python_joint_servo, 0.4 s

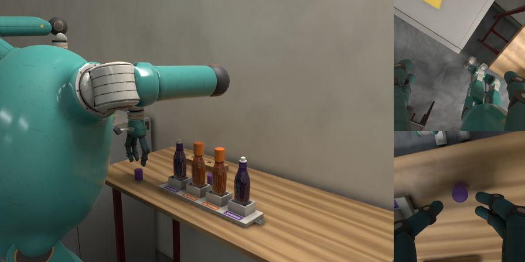R joints 106 31 -86 120 82 -80 29, 314 24 75, 1 -1 -100, 13 99 -1, 46, tips 0 -32 146, 12 31 147, -12 31 147. L joints 94 137 -61 131 -59 91 -39, 258 429 296, -1 0 -100, 49 -87 0, 126, tips 0 75 145, 12 -74 147, -12 -74 147. Torso joints 425. Base. Camera -402 -961 501, 69 67 -26, 70 -72 0
right.servo_j([1.851, 0.545, -1.503, 2.092, 1.431, -1.396, 0.510])
right.gripper.move(0.046)
right.move_thumb(0.000, -0.032, 0.146)
right.move_index(0.012, 0.031, 0.147)
right.move_middle(-0.012, 0.031, 0.147)
left.servo_j([1.647, 2.387, -1.060, 2.292, -1.024, 1.590, -0.677])
left.gripper.move(0.126)
left.move_thumb(0.000, 0.075, 0.145)
left.move_index(0.012, -0.074, 0.147)
left.move_middle(-0.012, -0.074, 0.147)
torso.move(0.425)
base.move(0.000, 0.000, 0.000)

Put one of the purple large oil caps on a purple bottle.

right.servo_j([1.790, 0.518, -1.561, 2.063, 1.343, -1.363, 0.514])
right.gripper.move(0.037)
right.move_thumb(0.000, -0.027, 0.146)
right.move_index(0.012, 0.026, 0.147)
right.move_middle(-0.012, 0.026, 0.147)
